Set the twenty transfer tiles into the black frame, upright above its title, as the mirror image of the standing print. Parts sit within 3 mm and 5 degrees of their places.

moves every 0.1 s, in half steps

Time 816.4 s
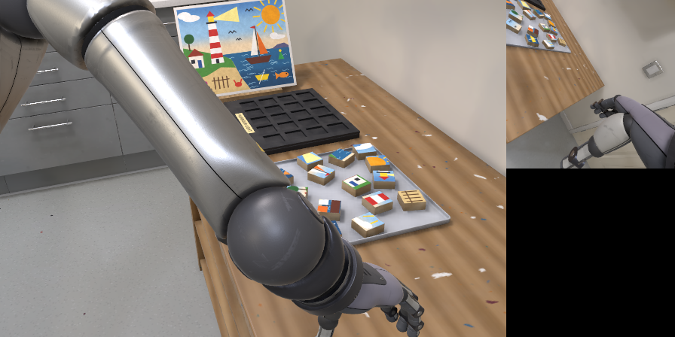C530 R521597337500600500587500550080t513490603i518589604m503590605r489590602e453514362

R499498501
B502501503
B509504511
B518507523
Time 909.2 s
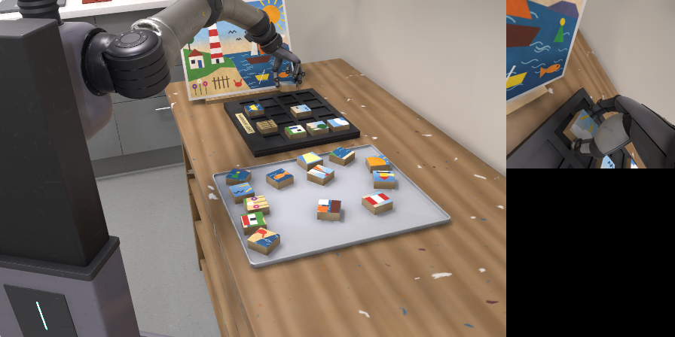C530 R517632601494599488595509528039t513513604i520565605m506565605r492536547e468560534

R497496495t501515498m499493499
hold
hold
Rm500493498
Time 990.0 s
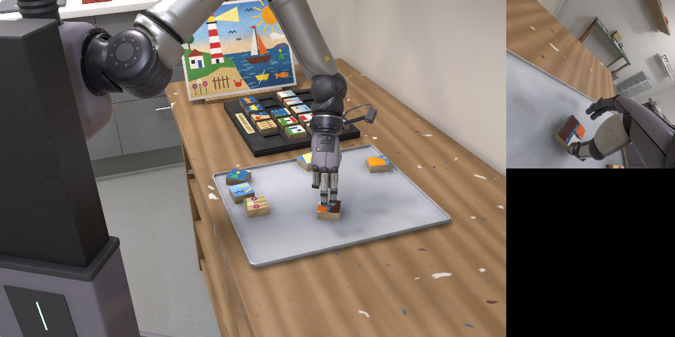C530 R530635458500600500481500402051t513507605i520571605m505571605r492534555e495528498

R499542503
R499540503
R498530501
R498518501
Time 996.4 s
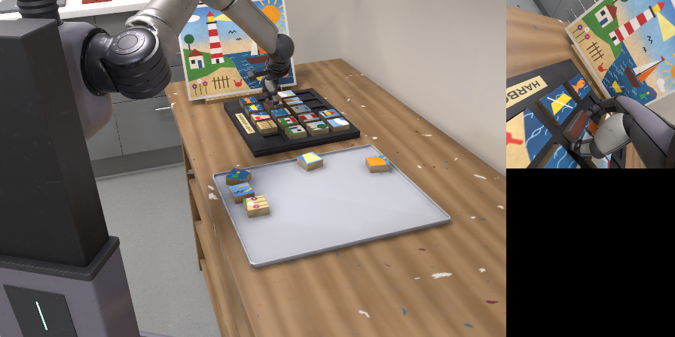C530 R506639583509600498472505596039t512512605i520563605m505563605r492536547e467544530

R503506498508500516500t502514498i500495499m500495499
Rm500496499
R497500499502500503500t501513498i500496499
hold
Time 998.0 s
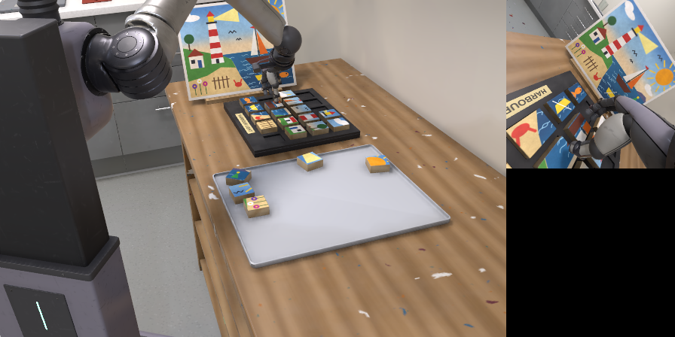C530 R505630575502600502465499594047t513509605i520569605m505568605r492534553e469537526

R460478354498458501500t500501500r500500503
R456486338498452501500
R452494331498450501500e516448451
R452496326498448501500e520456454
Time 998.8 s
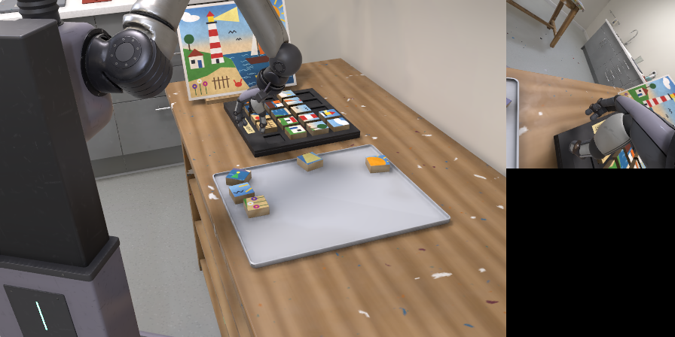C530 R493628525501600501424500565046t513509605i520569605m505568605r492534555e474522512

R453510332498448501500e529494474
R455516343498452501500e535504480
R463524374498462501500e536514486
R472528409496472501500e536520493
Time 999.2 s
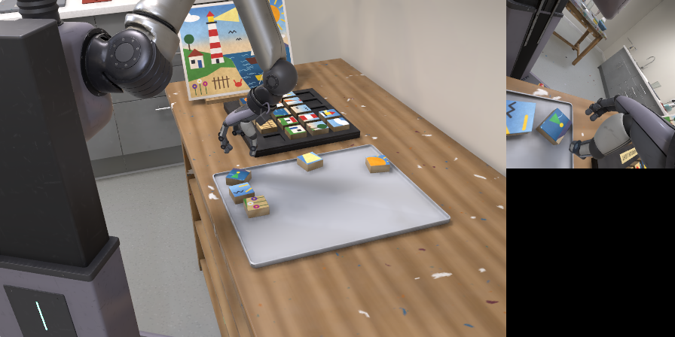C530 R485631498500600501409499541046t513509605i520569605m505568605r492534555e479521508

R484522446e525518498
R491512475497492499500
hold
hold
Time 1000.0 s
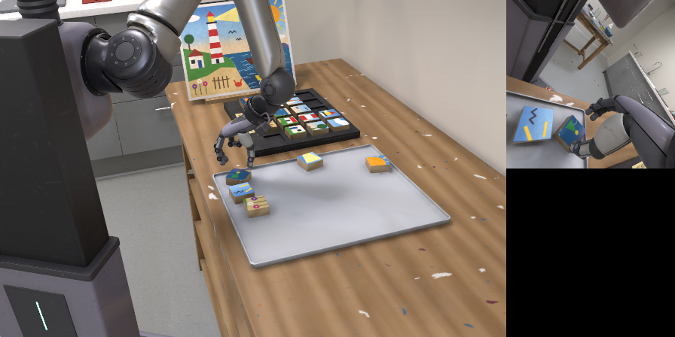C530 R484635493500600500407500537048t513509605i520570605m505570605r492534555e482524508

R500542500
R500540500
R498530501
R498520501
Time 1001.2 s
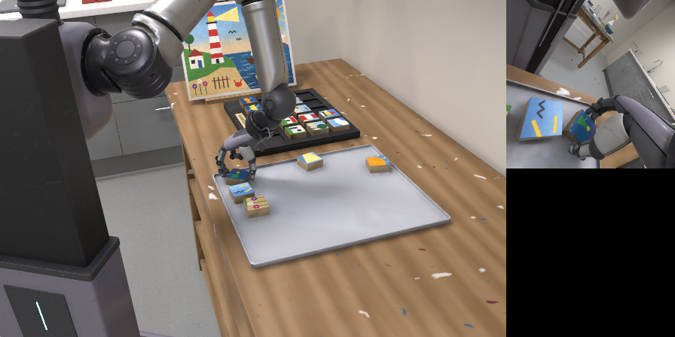C530 R484642493500600500407500538050t512508605i520571605m505571605r492534555e489530508

hold
R497498499
hold
hold
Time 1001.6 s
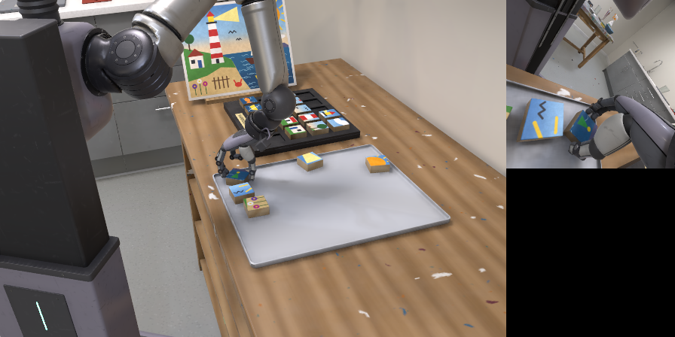C530 R484642493500600500407500538050t512508605i520571605m505571605r492534555e489530508

hold
R498500501t500505500i500495500m500495500
R498502501
Ri500495500m500495500
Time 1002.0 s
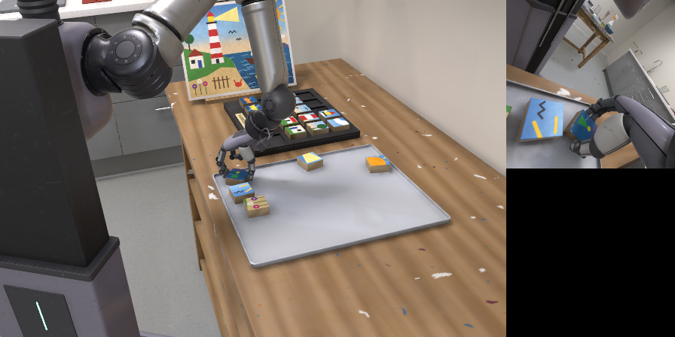C530 R484642493500600500407500538044t513511605i520567605m505568605r492534555e489530508

Rt500504500i500497500m500496500
R500496500t501516497i499493499m500493498r500500499
R500488500t503532491i498485497m500486496r500500497
R500472500t504540484i498480495m500481493
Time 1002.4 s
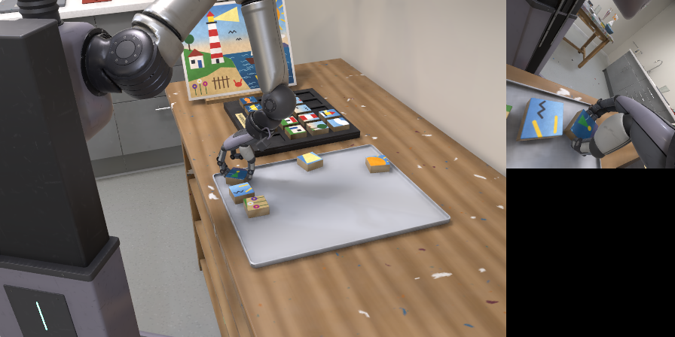C530 R484642493500600500407500538039t513514604i520565605m505565605r492534554e489530508

R498456504t503534488i498482496m500483494
R501444516500504500500t502530491i498483497m499484496r500500498
R505440537502510499500t502524494i499486498m499487497r500500498
R514446577501518497500t501517497i499489499m500490498r500500498e444460505
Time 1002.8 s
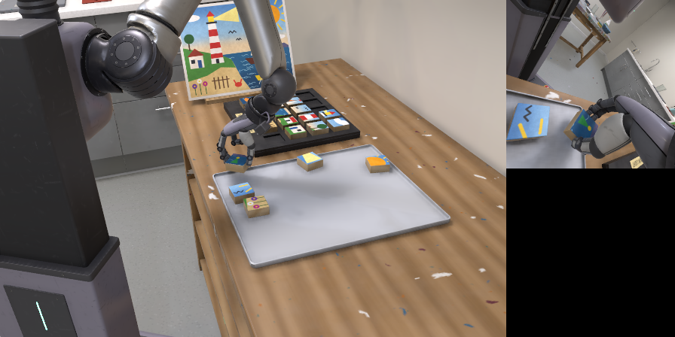C530 R485633497500600500409500540038t513514605i520565605m505565605r492534551e482524508

R521456613502528496500t501513498i500492499m500492498r500500498
R524472644501536494500t500509499i499494499m500494499r500500498
R525482663501540494500t500508499i499495499m500496499r500501498
R525492670501542494500t500506499i500497499m500497499
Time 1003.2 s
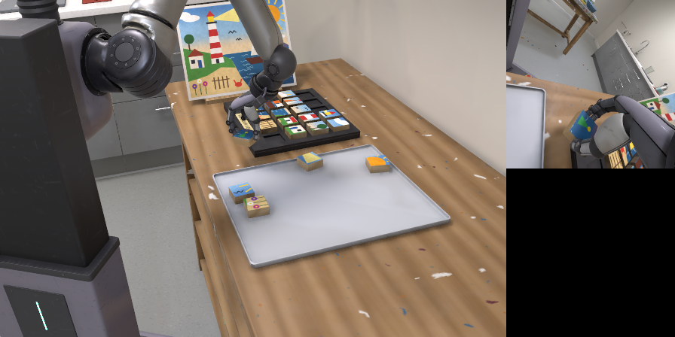C530 R489629516503600500416503555040t512512605i520564605m505565605r492534549e473520511

R525496674503542493500t501508499i500496500
R525498674503544493500t501513498i500494499m500495499
R527498673503544493500t501519497i499491499m500492498e473530539
R527498673503544493500t502521496i499490498m500490498r500501499e474538541
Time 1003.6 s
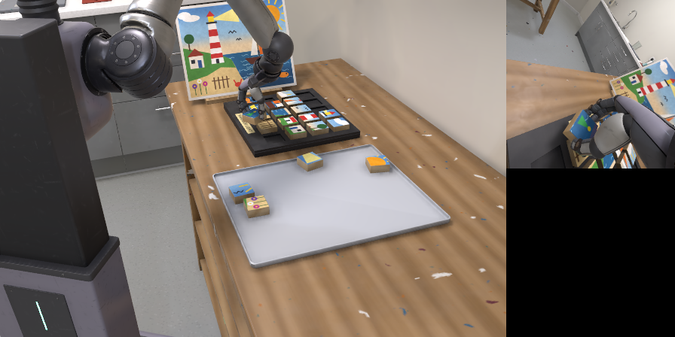C530 R494628547507600499434505575039t512513605i520564605m505565605r492535548e467524518

R528498675500544493500t502520496e475546545
R528500675500544493500t502518497i499491499m499491498
R527502673500544493500t501517497i499492499m499492498
R526506669500542493500t501515497m499493498
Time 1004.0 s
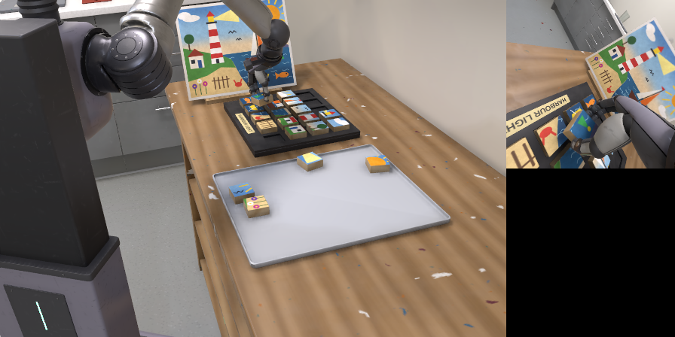C530 R498628571509599496451508587039t513513605i520564605m505565605r492536547e462532526

R526510657500540493500t501514498i499493499
R520514626501532494500m500494499
R512518592502522496500t501513498
R507514551502514496500
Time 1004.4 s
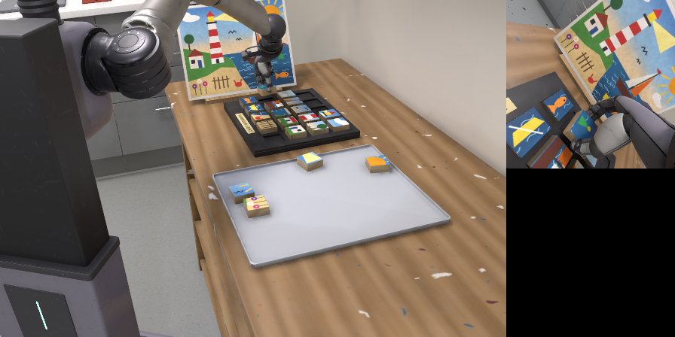C530 R502631594511599493469510595039t513513605i520565605m505565605r492536547e461545533

R504508524
hold
hold
hold
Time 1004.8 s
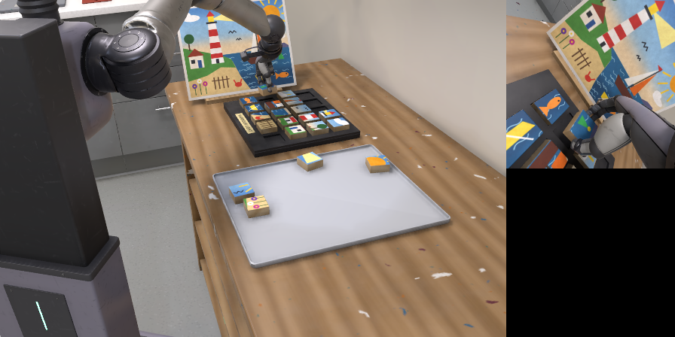C530 R502632596512599494472510595039t513513605i520565605m505565605r492536547e461548534

hold
hold
hold
R499496496
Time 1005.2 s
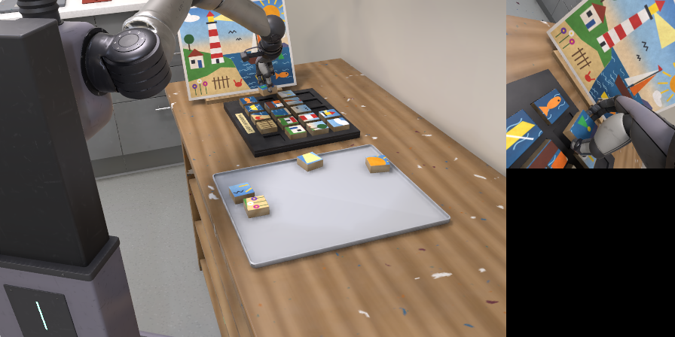C530 R503632596512599494472509595039t513513605i520565605m505565605r492536547e461548534

hold
hold
hold
hold
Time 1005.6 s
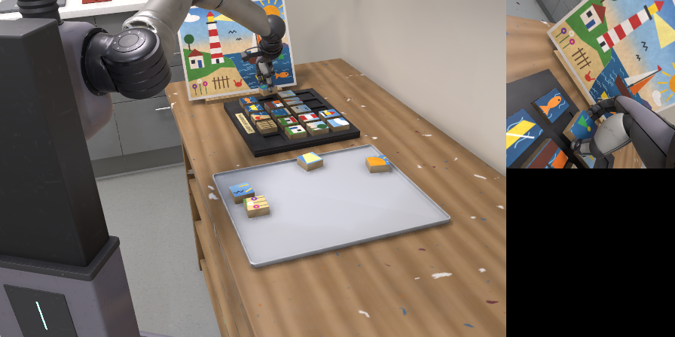C530 R503632596512599494472509595039t513513605i520565605m505565605r492536547e461548533

R497514499
R497532499
R496538498
R497532499
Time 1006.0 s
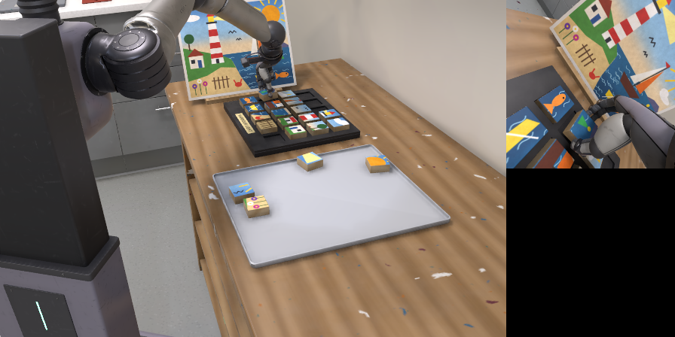C530 R503636596512599494471510595039t513513605i520565605m505565605r492536547e462550534

R496520501502500499500
R494510502
R491504501503500501500
R491502501503500505500
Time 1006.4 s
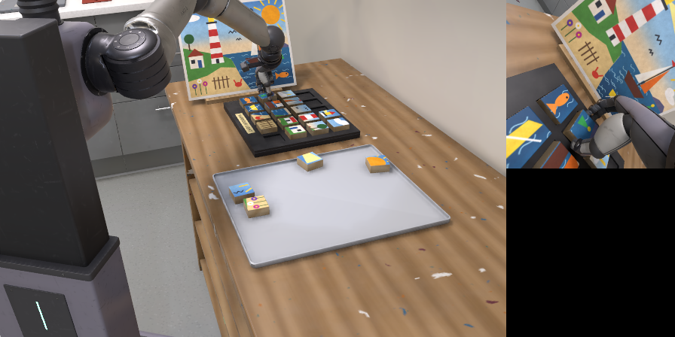C530 R502639596512599495471509595039t513513605i520565605m505565605r492536547e462552534

R496504498507500515500
R502508496511500521500
R504508495510500520500
hold
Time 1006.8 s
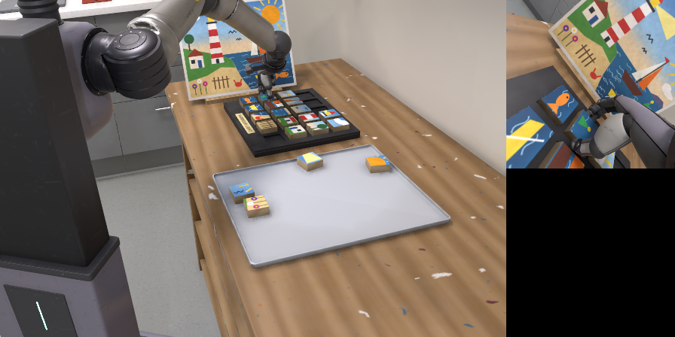C530 R502640596502600500471501596039t513512605i520564605m505565605r492536547e466553533

R499500498503500505500t500513498i500494499
hold
hold
hold
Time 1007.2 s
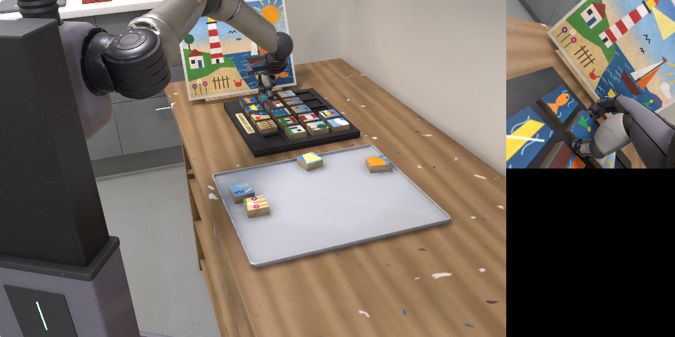C530 R502640596501600500471500596039t512512605i520564605m505565605r492536547e468553533

R499498498t500507499i500497499m500497499
R501498497t500499500i499500500m500499500
R501494497t500499500i500501500m500501500
R501488497t500497500i500503500m500503500
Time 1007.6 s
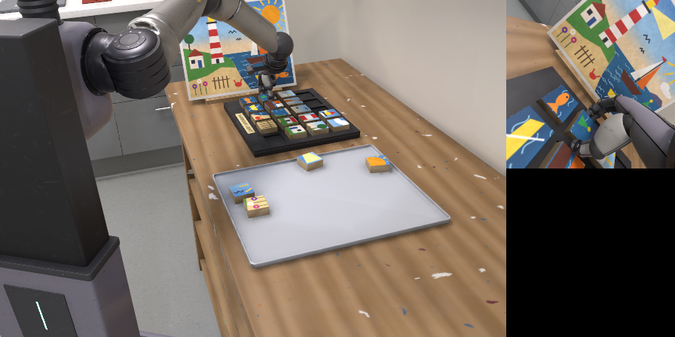C530 R502640596501600500471500596042t513511605i520566605m505566606r492536547e468553533

R501472497i500503500m500503500
R497458495t500498500
R495450482
R494450458m500501500r500499503
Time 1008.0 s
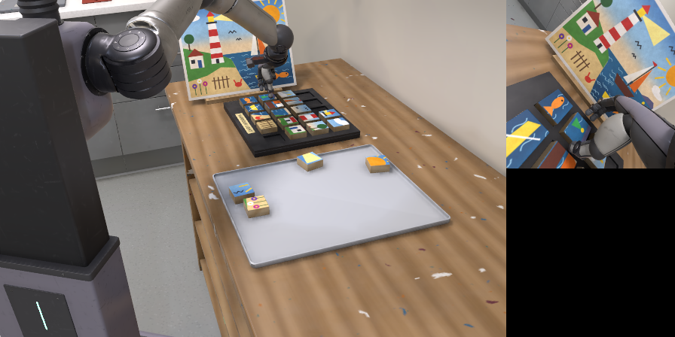C530 R503635595501600500471500596047t512509605i520568605m505568606r492536547e467549532

R494456421t500501500r500499504e493420471
R492464381500502500500r500499504
R488476350r500499505
R486486332
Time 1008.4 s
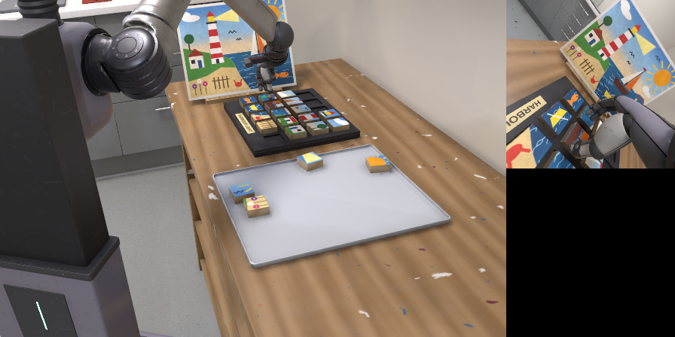C530 R502629576501600501472499596046t512509605i520568605m505569605r492534553e466535527

R487494325r500499503
R487498322498500501500
R489498321r500500501
R490498320
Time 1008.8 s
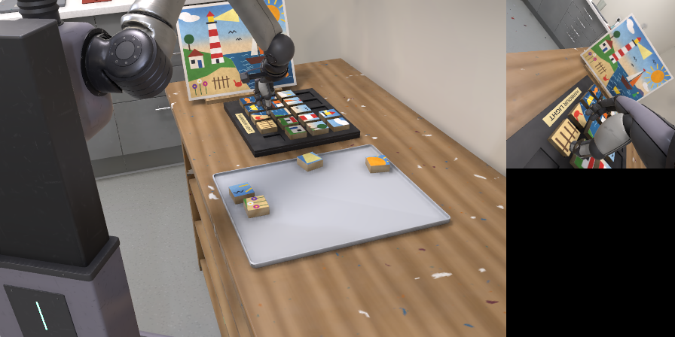C530 R500628548501600501472499596046t512510605i520568605m505569605r492534555e469524518

R496500321498502501500
R503500321
R514500324
R521500324
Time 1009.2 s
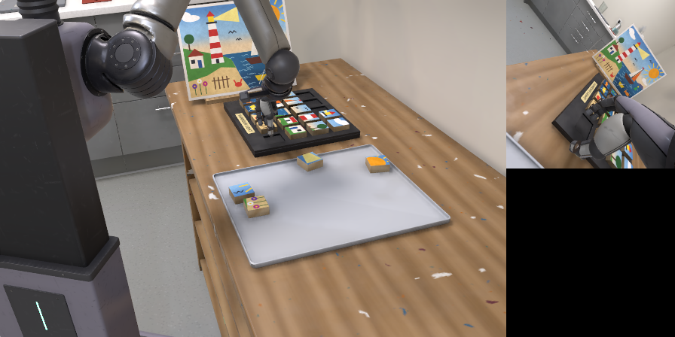C530 R502628520501600501473499596046t512510605i520568605m505569605r492534555e476520509

R527500325
R524500324498502501500e576516441
R509502323e576520437
R488504324e572526434
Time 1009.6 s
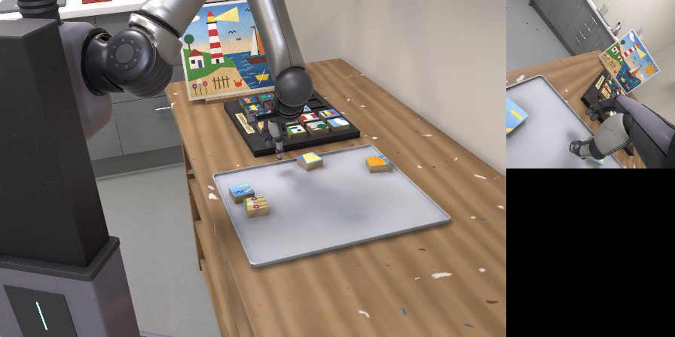C530 R505628492500600501474499597046t512510605i520568605m505569605r492534555e487521499

R463510333e568532436
R445516350e564538437
R445524383e557538444
R454528418e548536452
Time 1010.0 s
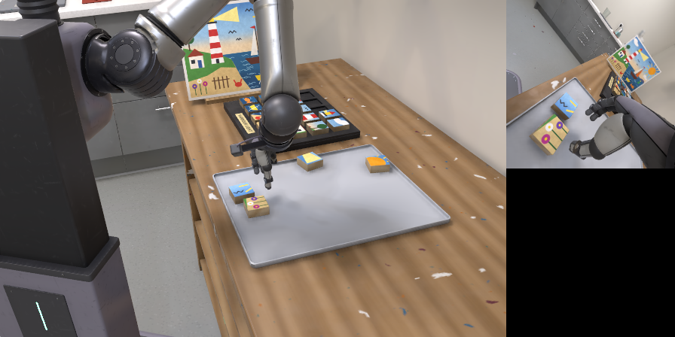C530 R498631469500600501474499597046t512510605i520568605m505569605r492534555e498527489

R471522452
hold
hold
hold
